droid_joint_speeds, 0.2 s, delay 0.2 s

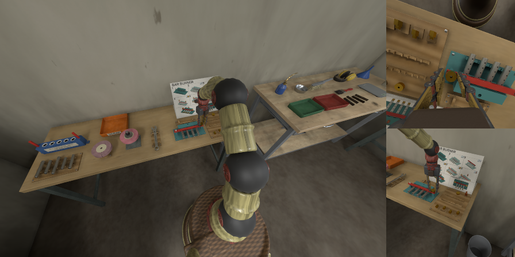R joints 13 23 33 75 0 49 151, 654 -148 67, 0 0 -100, -27 96 0, 35. Torso joints 213. Camera 50 162 841, 58 -23 -78, -36 -93 0

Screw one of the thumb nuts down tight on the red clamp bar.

[0.00, 0.02, -0.01, -0.01, 0.01, 0.02, -2.08, 0.74, 0.000]
